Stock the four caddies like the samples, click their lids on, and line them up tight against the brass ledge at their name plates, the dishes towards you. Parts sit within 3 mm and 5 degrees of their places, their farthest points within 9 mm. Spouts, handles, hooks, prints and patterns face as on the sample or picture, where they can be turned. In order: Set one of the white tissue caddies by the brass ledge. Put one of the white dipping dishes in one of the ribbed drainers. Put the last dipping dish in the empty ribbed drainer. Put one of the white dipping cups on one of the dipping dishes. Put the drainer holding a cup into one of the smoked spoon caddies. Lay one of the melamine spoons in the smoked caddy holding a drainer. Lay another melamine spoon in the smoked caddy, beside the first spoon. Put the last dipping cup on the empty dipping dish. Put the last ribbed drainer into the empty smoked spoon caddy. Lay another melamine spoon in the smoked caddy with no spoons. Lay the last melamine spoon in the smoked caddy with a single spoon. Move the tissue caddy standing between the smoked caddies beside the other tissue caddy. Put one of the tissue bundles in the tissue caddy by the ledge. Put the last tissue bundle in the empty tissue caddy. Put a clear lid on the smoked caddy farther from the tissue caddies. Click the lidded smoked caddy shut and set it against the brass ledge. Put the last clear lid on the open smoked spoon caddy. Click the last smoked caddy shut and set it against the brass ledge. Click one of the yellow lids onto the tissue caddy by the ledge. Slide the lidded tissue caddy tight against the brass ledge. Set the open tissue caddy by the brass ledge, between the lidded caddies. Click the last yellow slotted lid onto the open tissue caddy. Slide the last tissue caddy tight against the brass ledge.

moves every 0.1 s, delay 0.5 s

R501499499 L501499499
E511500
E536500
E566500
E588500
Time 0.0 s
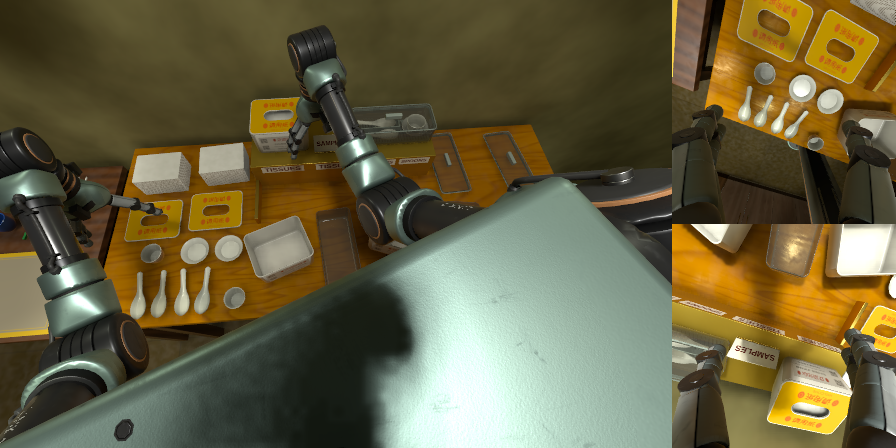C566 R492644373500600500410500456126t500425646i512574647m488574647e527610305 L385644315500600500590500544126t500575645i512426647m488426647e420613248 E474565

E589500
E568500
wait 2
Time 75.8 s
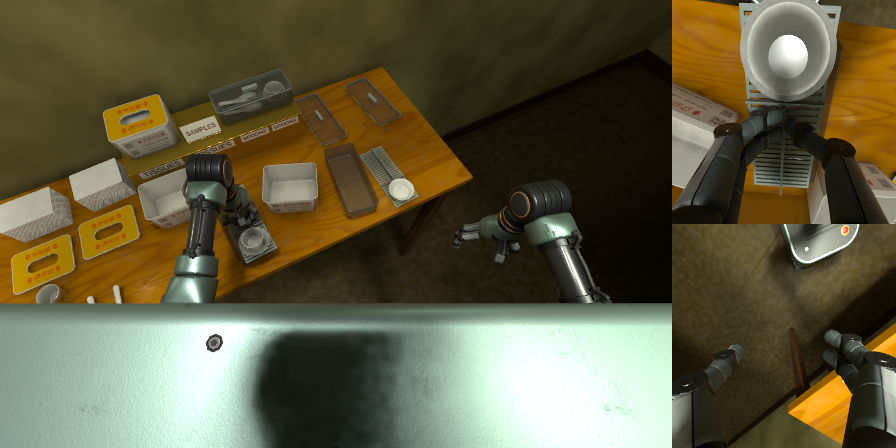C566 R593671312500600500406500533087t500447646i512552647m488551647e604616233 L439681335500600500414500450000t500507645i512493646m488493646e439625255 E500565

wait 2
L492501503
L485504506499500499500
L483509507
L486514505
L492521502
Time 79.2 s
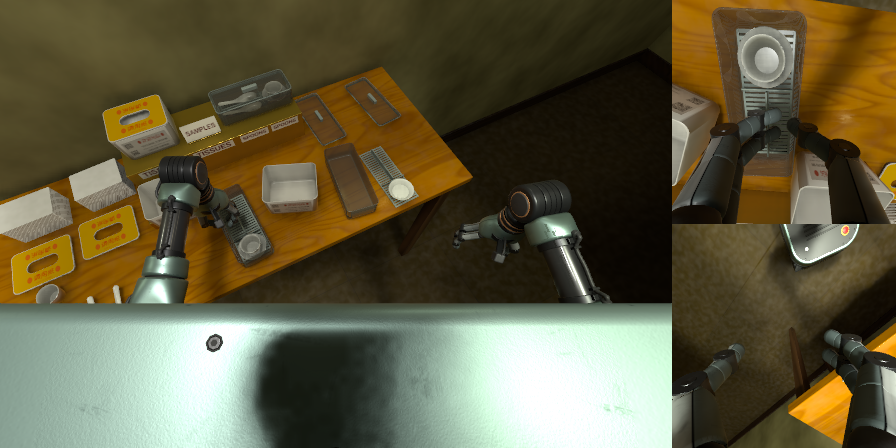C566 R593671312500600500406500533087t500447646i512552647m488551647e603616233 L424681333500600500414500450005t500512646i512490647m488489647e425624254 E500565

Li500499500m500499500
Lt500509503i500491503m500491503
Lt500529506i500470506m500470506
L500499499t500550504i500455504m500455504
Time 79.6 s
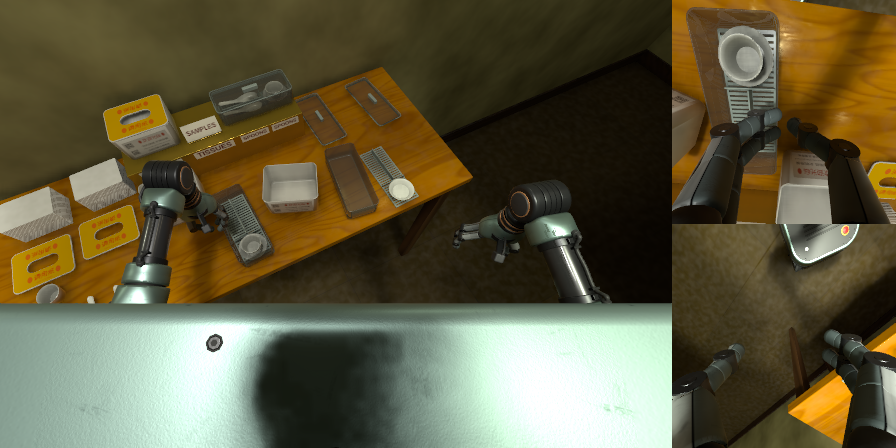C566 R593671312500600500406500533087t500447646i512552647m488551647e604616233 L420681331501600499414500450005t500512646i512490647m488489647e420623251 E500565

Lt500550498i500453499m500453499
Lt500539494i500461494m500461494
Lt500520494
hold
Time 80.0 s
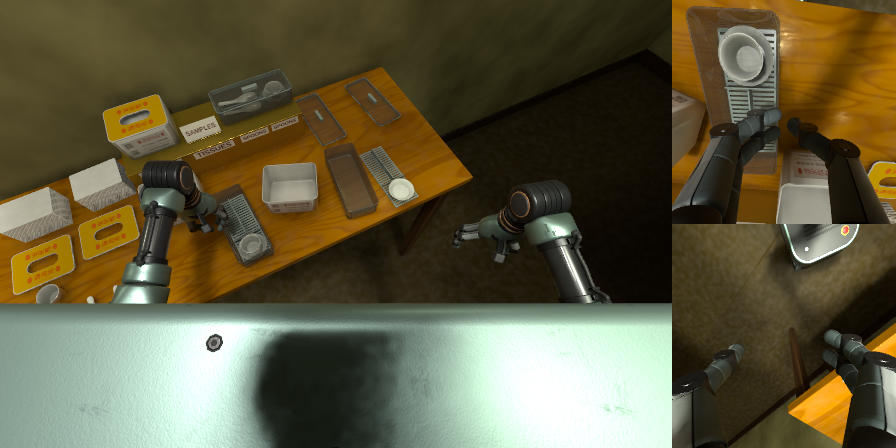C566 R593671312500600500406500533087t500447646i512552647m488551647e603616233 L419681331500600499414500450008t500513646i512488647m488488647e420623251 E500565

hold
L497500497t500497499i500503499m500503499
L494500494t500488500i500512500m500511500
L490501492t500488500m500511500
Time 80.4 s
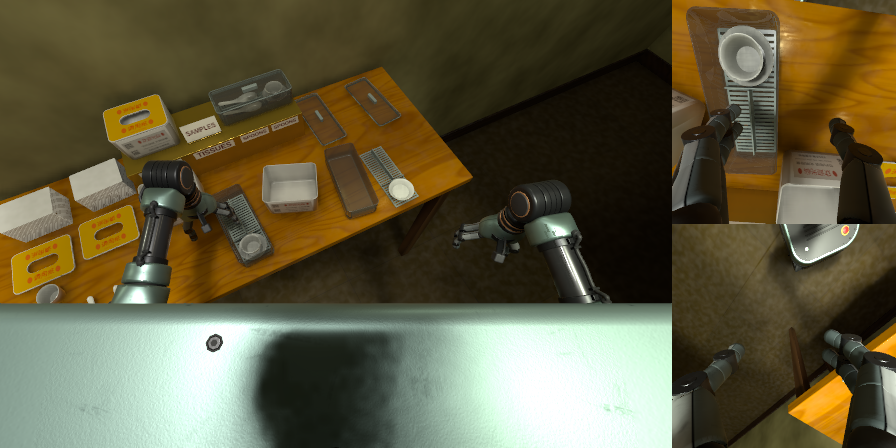C566 R593671312500600500406500533087t500447646i512552647m488551647e603616233 L419681331500600499414500450111t500567649i512438650m488438650e420623251 E500565

L487502491501501500500t500489500i500511500m500511500
L483503489t500493500i500511500m500511500
L479503487501501500500t500494500i500511500m500511500
L476504485501501500500t500495500i500511500m500511500
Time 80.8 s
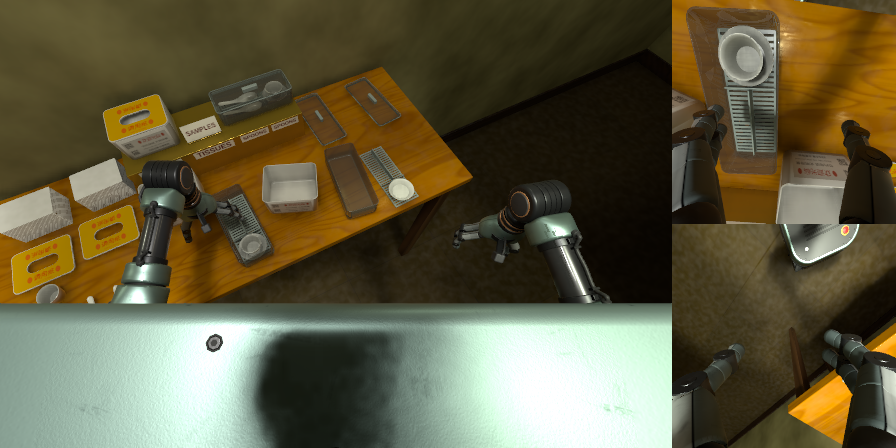C566 R593671312500600500406500533087t500447646i512552647m488551647e603616233 L419681330501600499414500450126t500574646i512428647m488428647e420623251 E500565

L474505484501502500500t500494499i500511498m500511499
L473505483502502501500t500493500i500511494m500511495
L473504483502502501500t500492500i500512489m500512490
L473504483502502500500t500491499i500513486m500513485
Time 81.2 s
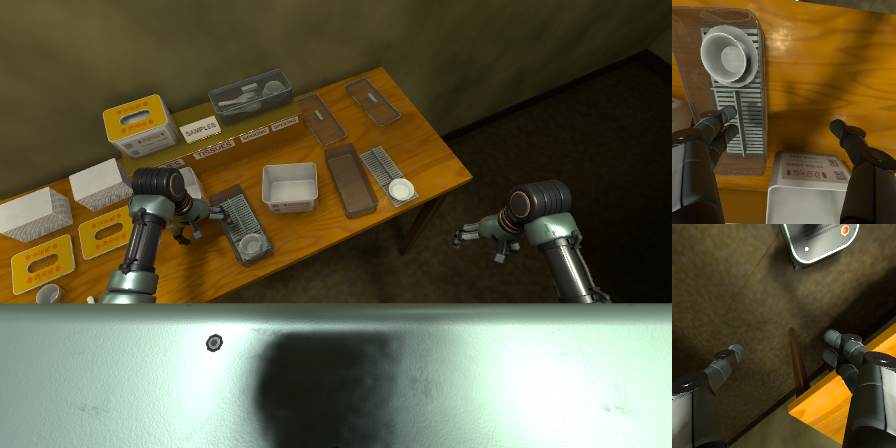C566 R593671312500600500406500533087t500447646i512552647m488551647e603616233 L414682327500600500413500450101t500560646i512442647m488442647e414621247 E500565

L473504483502502500500t500491495i500511489m500511488
L473505483502502501500t500491492i500510494m500510493
L473505483502502501500t500491489i500509498m500510498
L473505483501502500500t500488488i500506500m500506500
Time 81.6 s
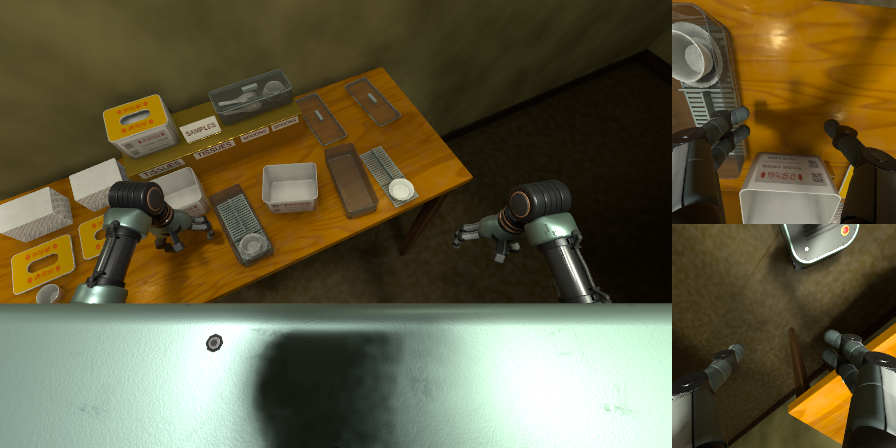C566 R593671312500600500406500533087t500447646i512552647m488551647e604616233 L403684321500600502412501452080t500553646i512457645m488456646e404617240 E500565

L473505483501503500500t500490491i500505500m500505500
L473505483502503501500t500492495i500505500m500505500
L473504483502502501500t500494499
L473504482502502501500t500495500
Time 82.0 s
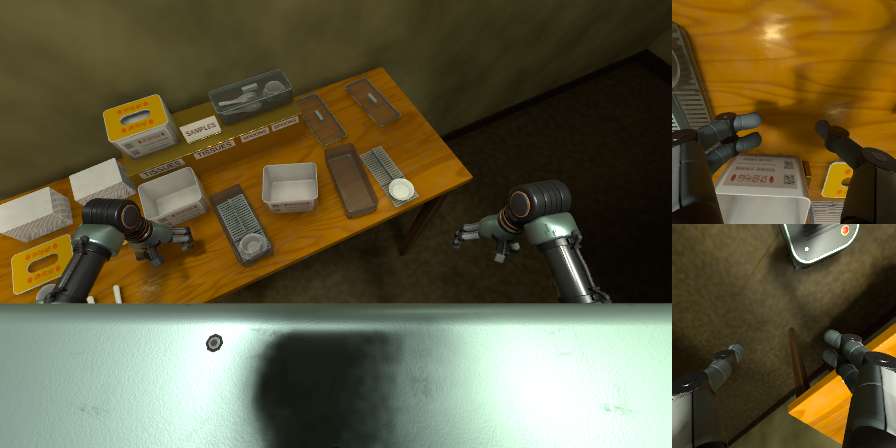C566 R593671312500600500406500533087t500447646i512552647m488551647e604616233 L392686314499600505411501455054t500542642i512471631m488471631e394610234 E500565

L473504483502502501500i500500499m500500499
L473505483502502501500t500496499i500502499m500502499
L473505483502502501500t500497500i500499500m500500499
L474505483501502500500t500498499i500502500m500502500
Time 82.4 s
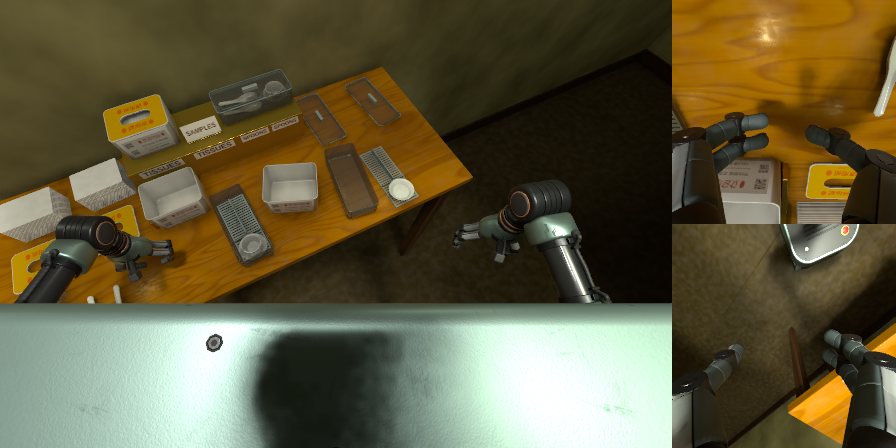C566 R593671312500600500406500533087t500447646i512552647m488551647e604616234 L380689307499600507409502459034t500529630i512478631m488478631e386602229 E500565

L475505483501502500500t500496498i500504499m500504499
L476506484t500498500i500499500m500499500
L480507487501501501500m500498501
L484507490501501501500
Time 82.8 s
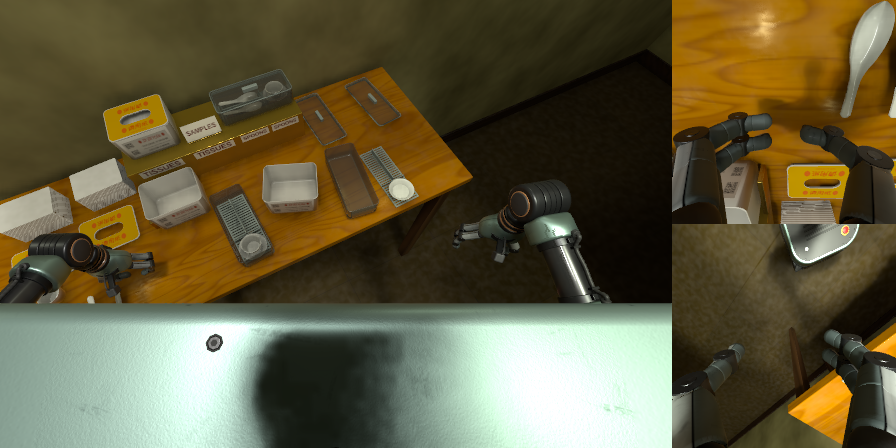C566 R593671312500600500406500533087t500447646i512552647m488551647e604616234 L368691300498600510408502461026t500524630i512481630m488481630e380594226 E500565

L488506491
L492506494
L496506496
hold
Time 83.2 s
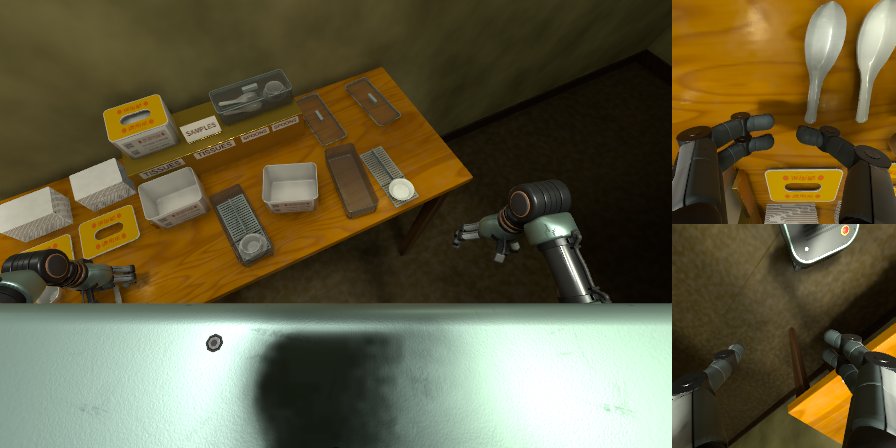C566 R593671312500600500406500533087t500447646i512552647m488551647e604616234 L357694293498599511407502464020t500520628i512483630m488483630e377589225 E500565

hold
hold
hold
hold
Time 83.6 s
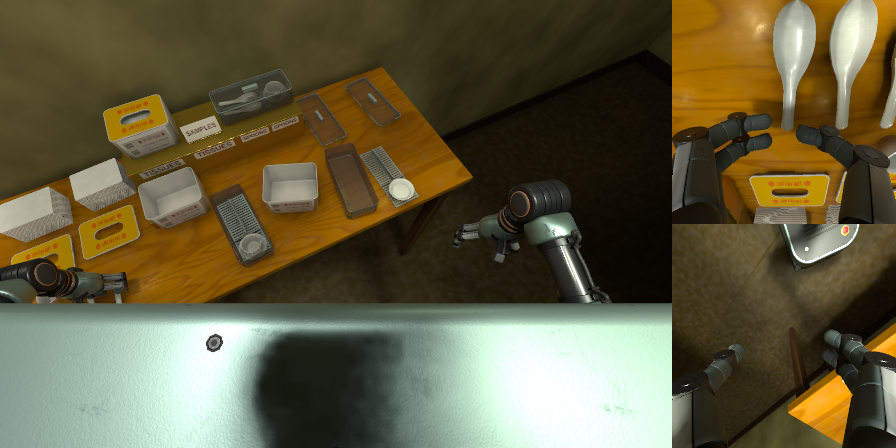C566 R593671312500600500406500533087t500447646i512552647m488551647e604616234 L351697290498599512406502465023t500520629i512480630m488481631e378591225 E500565

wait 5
L499505501501501500500
L499511502
L499514501
L500512500500500501500
L501507499
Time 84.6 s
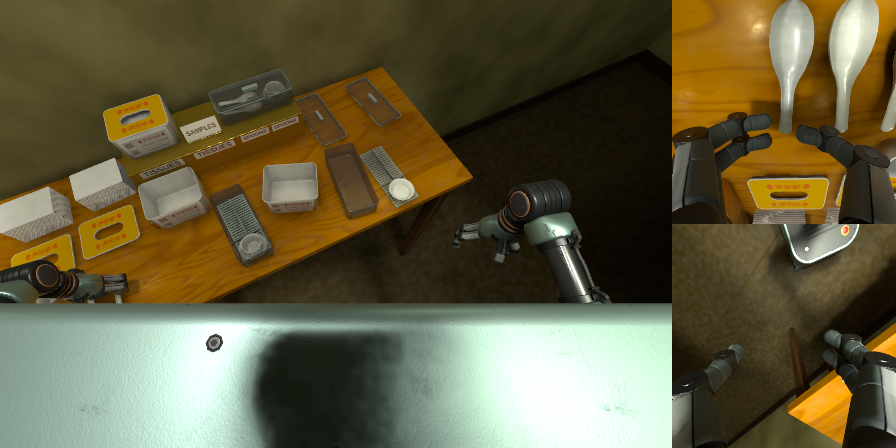C566 R593671312500600500406500533087t500447646i512552647m488551647e604616234 L351698290497599512407502465023t500520629i512480630m488481631e378592225 E500565

hold
hold
Lt500496500i500504500m500505500
L500499499t500495500i500505500
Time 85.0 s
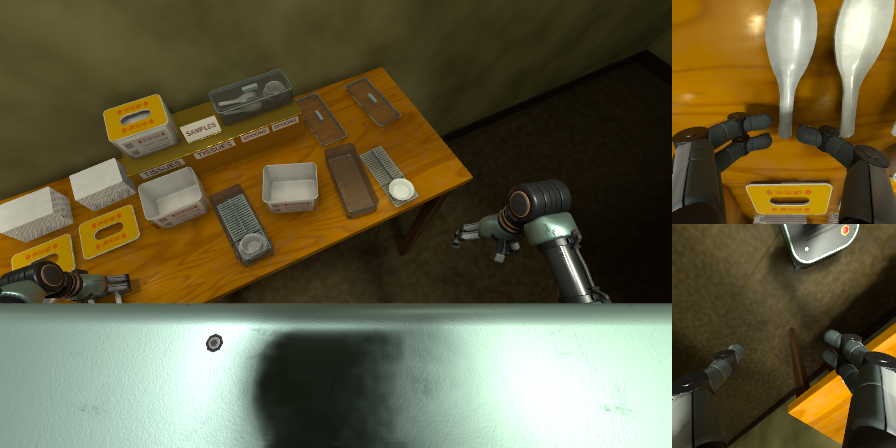C566 R593671312500600500406500533087t500447646i512552647m488551647e604616234 L350702291498599513406502465023t500520629i512480630m488480631e381596227 E500565

Lm500505499
Lt500497500i500505500m500505499
Lt500497500i500505500m500505500
Li500505500m500505500
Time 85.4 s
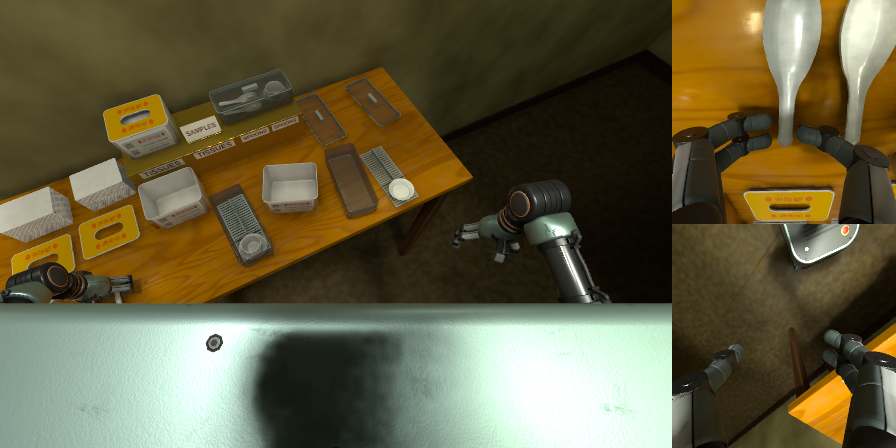C566 R593671312500600500406500533087t500447646i512552647m488551647e604616234 L351704290497599512406502465023t500520629i512480630m488481631e383598228 E500565

Lt500497500i500505500m500505500
Lt500496500i500505500m500505500
Lt500496500i500505500m500505500
Lt500500499i500500499m500500499
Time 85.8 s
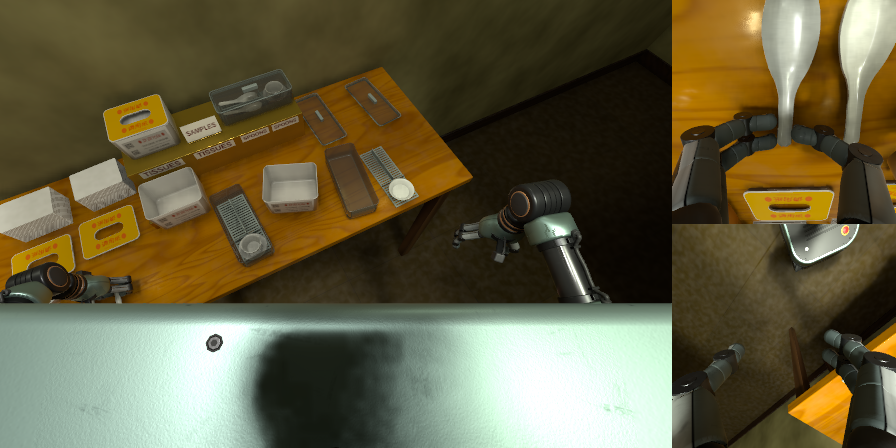C566 R593671312500600500406500533087t500447646i512552647m488551647e604616234 L350704290497599512406501465012t500515629i512486630m488487630e383598228 E500565

Lt500499498i500501498m500501498
hold
Lt500497498i500502499m500502499
Lt500497499
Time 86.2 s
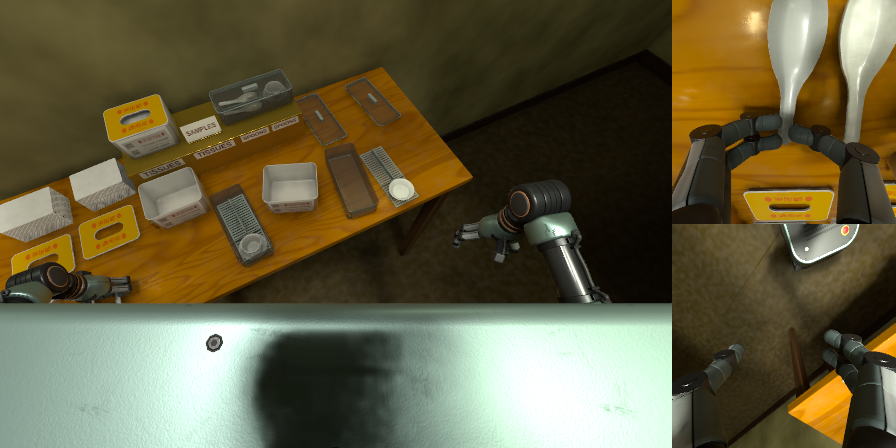C566 R593671312500600500406500533087t500447646i512552647m488551647e604616234 L350704290497599512406501465005t500513630i512490631m488491631e383598228 E500565

hold
hold
L502492500
L504485502
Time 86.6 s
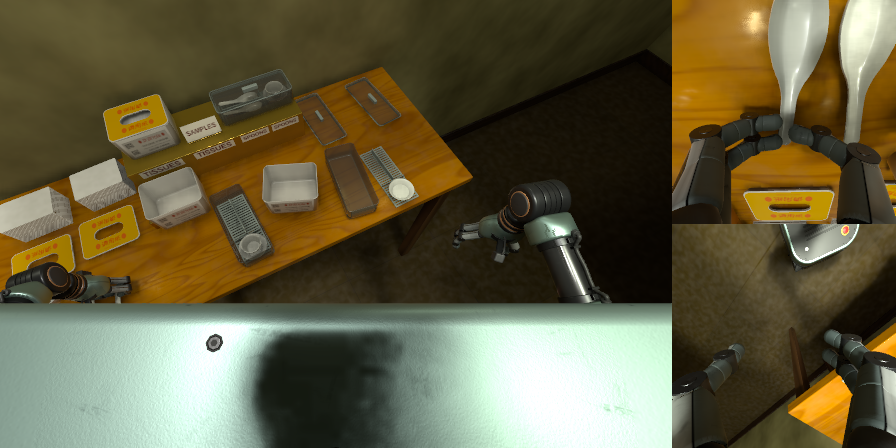C566 R593671312500600500406500533087t500447646i512552647m488551647e604616234 L350704290497599512406501465005t500513629i512490630m488491630e383598228 E500565

L511479509501499501500
L520476517503498501500
L531476526505498501500
L538478533506497502500
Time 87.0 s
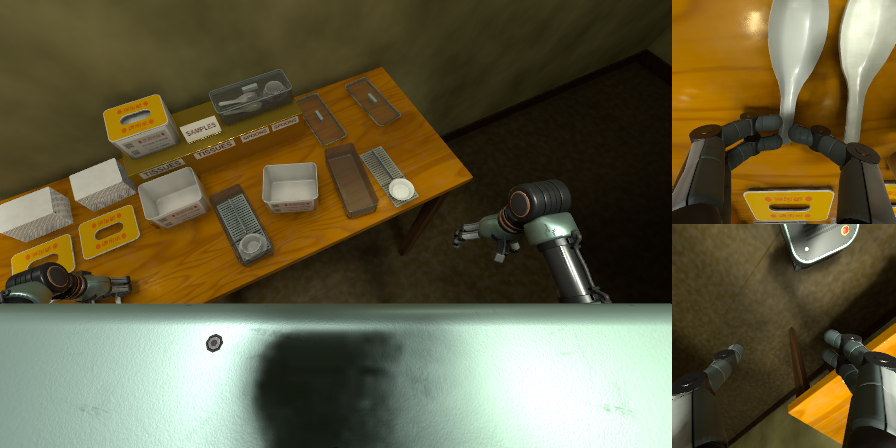C566 R593671312500600500406500533087t500447646i512552647m488551647e604616234 L351704290497599512406502465005t500513630i512490630m488491631e383598228 E500565

L541481536506496503500
L542483537507496503500
L542484538508496502500
L541485536509496502500
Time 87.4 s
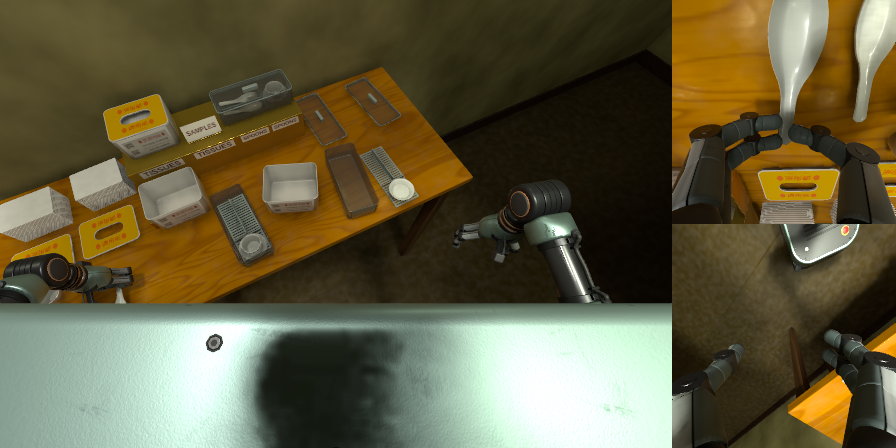C566 R593671312500600500406500533087t500447646i512552647m488551647e604616234 L357695296495599515407501464005t500513630i512490630m488491631e379592225 E500565

L541485537509496503500
L541485536509496503500
L541485536509496502500
L542485537509496502500
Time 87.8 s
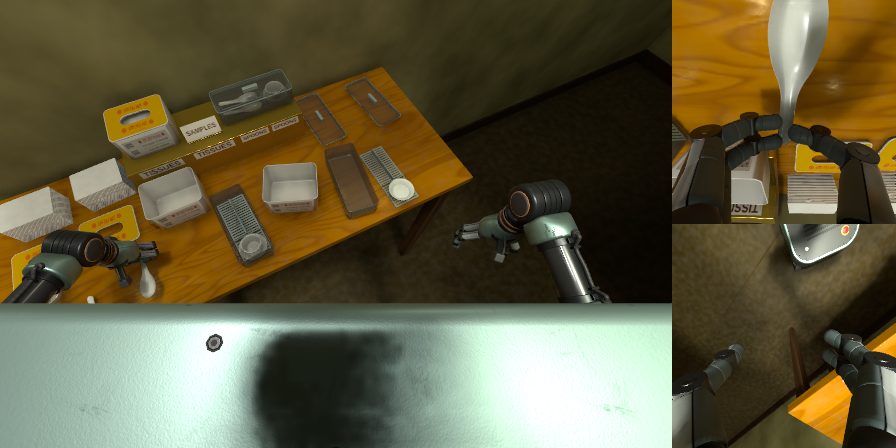C566 R593671312500600500406500533087t500447646i512552647m488551647e604616234 L374688312490596524409501459005t500513630i512490630m488491631e382597225 E500565

L542485537508497502500
L541486537507497502500
L537489533506497502500
L532493528505498501500
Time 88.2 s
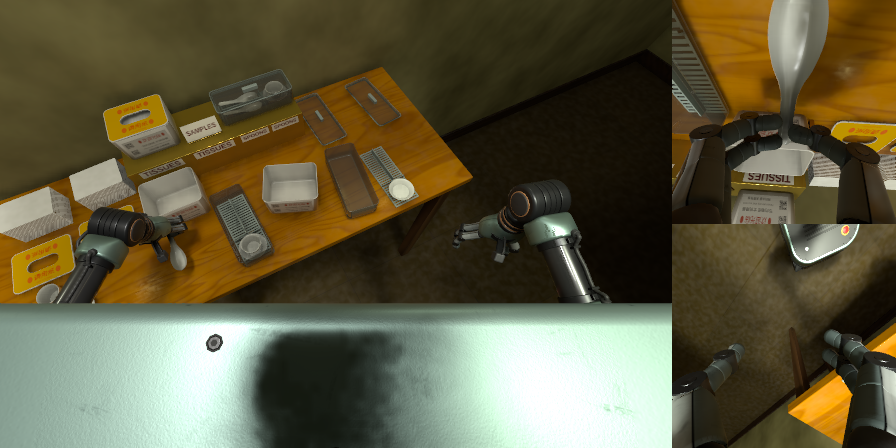C566 R593671312500600500406500533087t500447646i512552647m488551647e604616234 L391682329485592536411504454005t500513630i512490630m488491631e395610229 E500565

L523498520504499501500
L514502512
L505503504
hold
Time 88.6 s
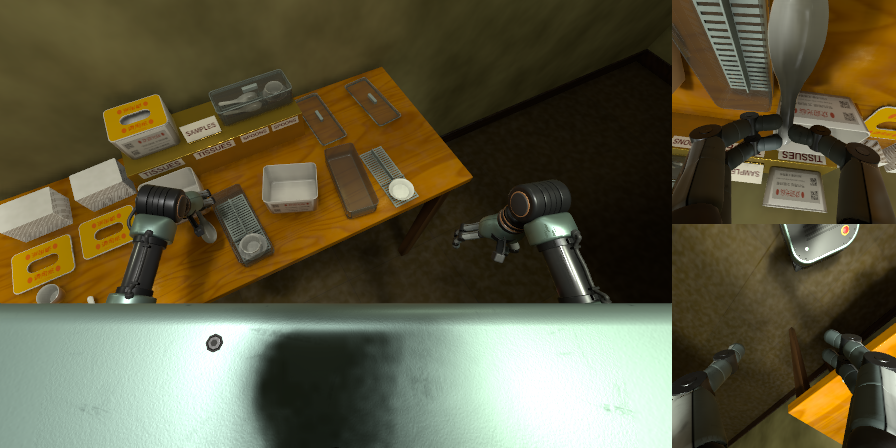C566 R593671312500600500406500533087t500447646i512552647m488551647e603616233 L408676345480587545414506450005t500513630i512490630m488491631e415622238 E500565

L499499499
hold
hold
hold
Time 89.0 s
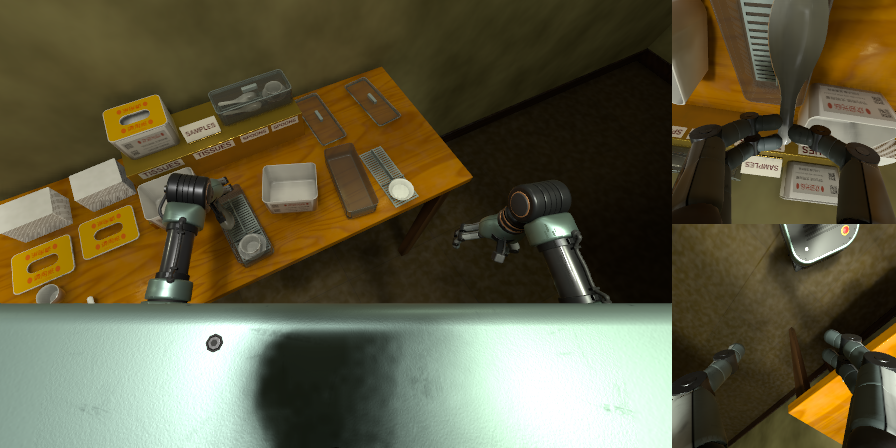C566 R593671312500600500406500533087t500447646i512552647m488551647e603616233 L417675353478585548415507449005t500513630i512490630m488491631e429626245 E500565

hold
L499500499
hold
hold
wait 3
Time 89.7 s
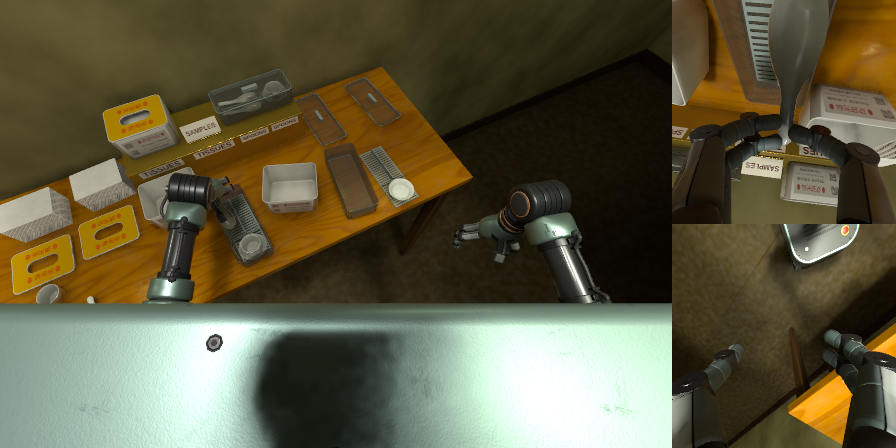C566 R593671312500600500406500533087t500447646i512552647m488551647e603616233 L417676353478585548414507449005t500513630i512490630m488491631e429626245 E500565

hold
L499507500
L499517500
L500527500501500500500
L500533500
L500528499
L500520498
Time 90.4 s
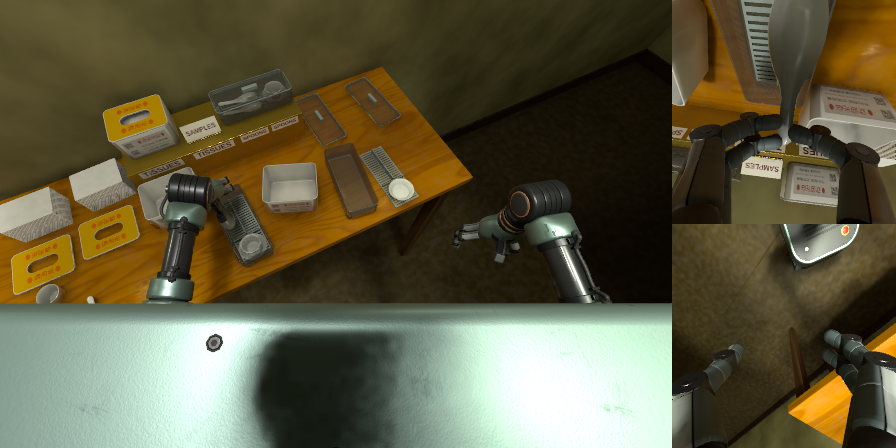C566 R593671312500600500406500533087t500447646i512552647m488551647e603616233 L417676353478585548414507449005t500513630i512490630m488491631e429626245 E500565

L500509498
hold
hold
Li500501500
